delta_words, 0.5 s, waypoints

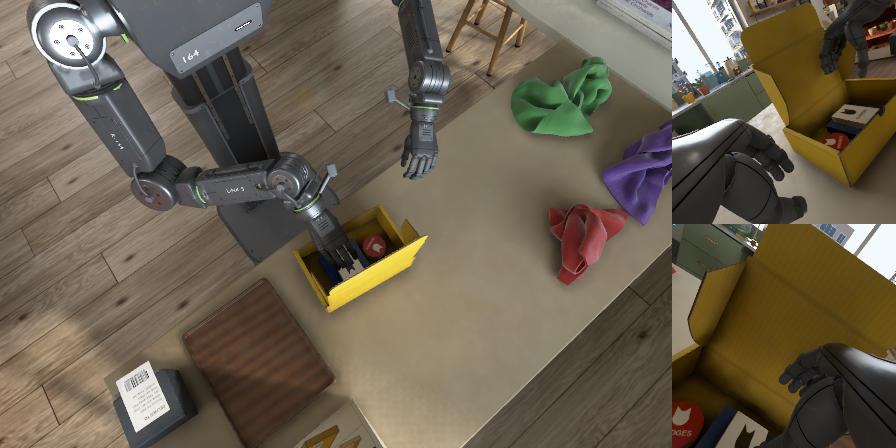R -27 801 281, 23 97 -6, 49 -17 -86, 61, tips 13 0 104, 18 74 105, 3 73 105, -11 75 102, -23 80 90. L 118 813 474, -27 93 -25, -17 21 96, 24, tips 12 -21 104, 17 -57 105, 3 -58 105, -10 -58 102, -23 -60 92. Base. Camera 944, -5 92 38, 100 6 0

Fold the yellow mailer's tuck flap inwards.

R left 4 up 131 near 12 tipnear 14 ccw 2 tipright 16 close 25t500517499i500487499m500489499r500489500l500486502 L left 71 up 3 near 41 tipnear 2 ccw 10 tipleft 2 open 1t500500500i500500500m500500500r500500500l500500500 B500500500
